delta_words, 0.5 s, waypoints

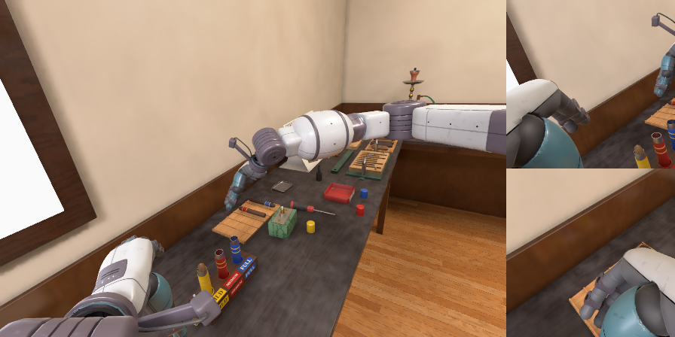R -117 423 700, -53 79 -31, -5 33 94, 26, tips 22 35 154, 33 81 155, 9 81 155. L -181 328 289, 1 89 46, 48 40 -78, 119, tips 22 14 152, 30 -130 154, 6 -130 154. Base. Camera 592, -4 40 92, 100 10 0

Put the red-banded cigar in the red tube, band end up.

R right 19 down 35 away 111 tipaway 6 cw 19 tipright 26 open 1t500500500i500500500m500500500 L right 0 B500500500
